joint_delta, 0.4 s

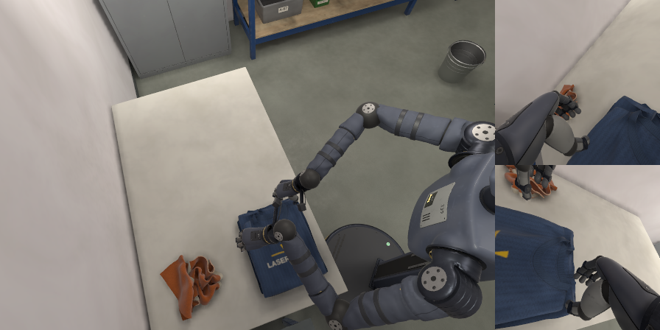R joints 73 10 -100 81 53 -62 68, 529 59 924, -23 -2 -97, 94 27 -23, 43, tips 15 18 125, 21 76 125, 4 76 125, -12 76 122, -28 78 109. L joints 28 29 -26 101 8 -90 52, 585 273 979, 1 1 -100, -89 -46 -2, 45, tips 15 -17 124, 21 -77 126, 4 -77 125, -13 -78 122, -28 -80 109. Torso joints 820. Base. Camera 457 469 2113, 23 -37 -90, -89 -46 -4

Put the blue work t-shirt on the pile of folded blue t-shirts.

R508523467558451533482498t500500500i500499500m500500500r500500500l500501500 L527448477431444496550498t500499500i500501500m500501500r500501500l500502500 T499
